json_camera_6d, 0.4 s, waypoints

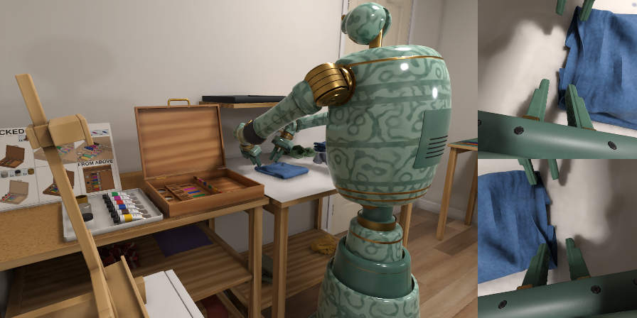R 186 -2 1561, -51 86 -6, -63 -33 70, 25. L 91 22 1486, 35 69 63, 63 32 -71, 25. Base. Camera 397, 0 -97 -23
{"right": {"position": [0.186, -0.002, 1.561], "rotation": [-0.583, -0.392, -0.712, -0.634, -0.329, 0.700], "gripper": 0.025}, "left": {"position": [0.091, 0.022, 1.486], "rotation": [0.690, -0.646, 0.326, 0.631, 0.318, -0.707], "gripper": 0.025}, "base": [0.000, 0.000, 0.000]}

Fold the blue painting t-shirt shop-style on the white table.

{"right": {"position": [0.179, -0.002, 1.570], "rotation": [-0.550, -0.375, -0.746, -0.624, -0.410, 0.666], "gripper": 0.025}, "left": {"position": [0.085, 0.021, 1.494], "rotation": [0.722, -0.626, 0.294, 0.621, 0.399, -0.675], "gripper": 0.025}, "base": [0.000, 0.000, 0.000]}
